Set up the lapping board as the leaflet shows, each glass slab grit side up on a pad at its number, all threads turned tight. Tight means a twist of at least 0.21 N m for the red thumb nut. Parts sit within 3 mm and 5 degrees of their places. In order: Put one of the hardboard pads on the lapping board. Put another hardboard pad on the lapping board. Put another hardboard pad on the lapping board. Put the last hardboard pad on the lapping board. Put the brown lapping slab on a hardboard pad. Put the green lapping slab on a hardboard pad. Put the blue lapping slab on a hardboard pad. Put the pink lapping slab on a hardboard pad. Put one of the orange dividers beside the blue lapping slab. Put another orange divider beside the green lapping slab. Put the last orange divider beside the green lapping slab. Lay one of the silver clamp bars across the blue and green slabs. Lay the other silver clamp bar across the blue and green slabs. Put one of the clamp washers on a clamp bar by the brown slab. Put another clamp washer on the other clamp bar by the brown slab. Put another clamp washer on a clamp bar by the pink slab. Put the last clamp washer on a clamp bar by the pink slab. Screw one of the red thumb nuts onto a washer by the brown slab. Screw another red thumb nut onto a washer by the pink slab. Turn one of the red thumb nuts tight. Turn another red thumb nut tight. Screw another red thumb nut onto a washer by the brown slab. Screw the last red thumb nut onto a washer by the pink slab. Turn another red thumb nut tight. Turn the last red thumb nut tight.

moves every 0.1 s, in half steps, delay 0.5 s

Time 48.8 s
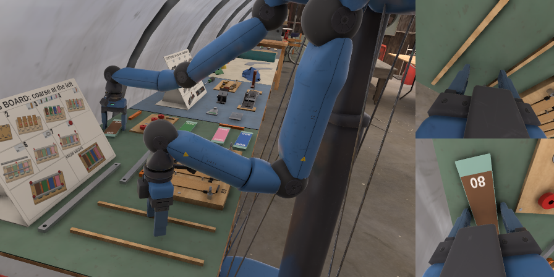C522 R415631576499600500600501500070e490561550 L482626412499600500465500594066e559591420

R502500501500500500490
R500500500500500500490
hold
hold
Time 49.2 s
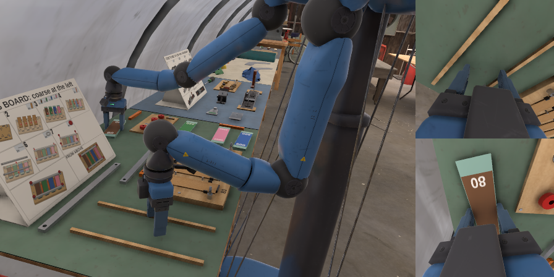C522 R415632576500600500600500500053e490561550 L482626412499600500465500594066e559591420

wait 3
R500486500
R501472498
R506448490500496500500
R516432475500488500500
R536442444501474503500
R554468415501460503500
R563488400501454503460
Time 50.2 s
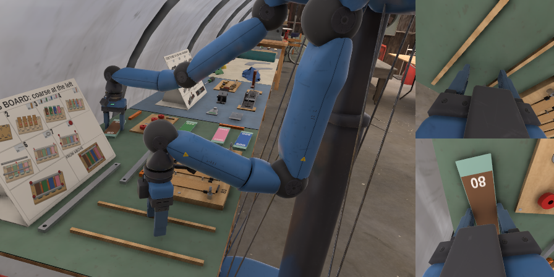C522 R415630576500600500600500500053e491561550 L482626412499600500465500594066e559591420

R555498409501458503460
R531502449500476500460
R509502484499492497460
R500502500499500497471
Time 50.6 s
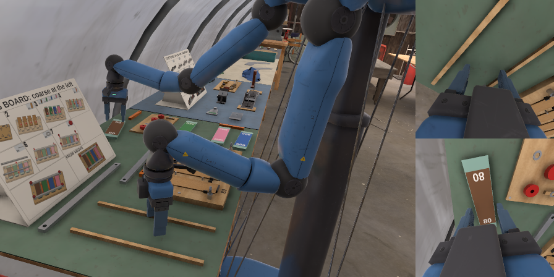C522 R421618567498600500599502514044e500571543 L482626412499600500465500594066e559591420

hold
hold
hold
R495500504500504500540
